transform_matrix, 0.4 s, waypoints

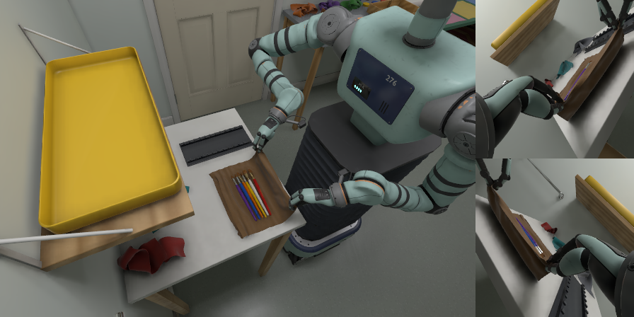R 380 -100 66, 39 15 -91, 85 33 41, 0, tips 12 34 105, 18 40 105, 4 40 105. L 379 131 65, 39 -15 -91, -85 33 -42, 0, tips 14 -38 103, 20 -47 105, 4 -43 103. Base. Camera 673 336 709, -26 -53 -80, -91 40 3
right matrix: -0.360 0.849 0.386 0.380 0.933 0.327 0.152 -0.100 0.003 0.415 -0.910 0.066; gripper: 0.000; thumb: 0.012 0.034 0.105; index: 0.018 0.040 0.105; middle: 0.004 0.040 0.105
left matrix: -0.360 -0.847 0.390 0.379 -0.933 0.328 -0.150 0.131 -0.001 -0.418 -0.909 0.065; gripper: 0.000; thumb: 0.014 -0.038 0.103; index: 0.020 -0.047 0.105; middle: 0.004 -0.043 0.103
base: 0.000 0.000 0.000

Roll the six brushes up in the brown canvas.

right matrix: -0.315 0.906 0.283 0.402 0.949 0.301 0.093 -0.100 -0.001 0.298 -0.955 0.073; thumb: 0.015 0.057 0.094; index: 0.016 0.026 0.098; middle: 0.004 0.033 0.101
left matrix: -0.315 -0.906 0.284 0.400 -0.949 0.301 -0.094 0.132 -0.001 -0.299 -0.954 0.072; thumb: 0.015 -0.053 0.095; index: 0.017 -0.035 0.100; middle: 0.003 -0.041 0.102
